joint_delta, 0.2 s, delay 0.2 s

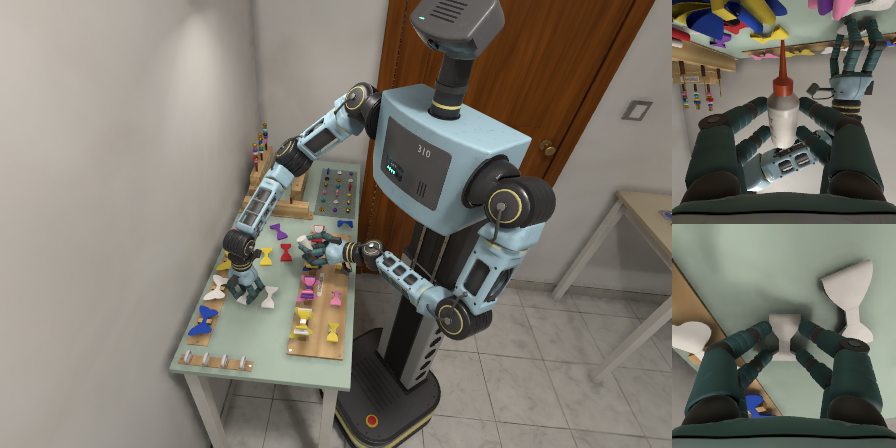R joints 34 36 -65 69 -129 65 89, 452 -253 19, 0 0 -100, -55 83 0, 27, tips 18 -20 131, 19 23 131, -19 21 131, -19 -22 131. L joints 13 11 -92 92 -58 -33 -11, 254 -212 166, 52 -80 -31, 84 55 0, 27, tips 19 21 131, 19 -23 131, -19 -22 131, -19 21 131. Torso joints 889. Base. Camera 665 491 963, -45 -62 -65, -84 54 7

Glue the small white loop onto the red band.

R501516503532501516511484t500503499i500495499m500495498r500505498 L499490493491492508501485t500495499i500508498m500506499r500494499 B500500500
